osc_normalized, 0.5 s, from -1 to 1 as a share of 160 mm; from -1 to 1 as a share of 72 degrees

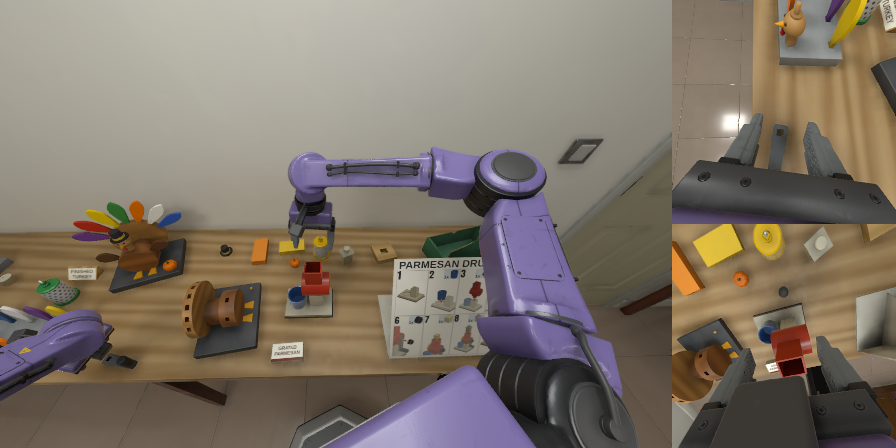R 502 -123 1092, -2 3 -100, -44 -90 -2, 80. L 515 469 928, 31 48 -82, 85 -53 0, 52. Base. Camera 124 -31 1547, 65 -27 -71, -38 -92 0

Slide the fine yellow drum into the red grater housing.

[0.564, -0.250, -0.373, 0.106, 0.095, -0.482, -0.70, 0.000, 0.000, 0.000, 0.000, 0.000, 0.000, -0.12, 0.000, 0.000, 0.000]
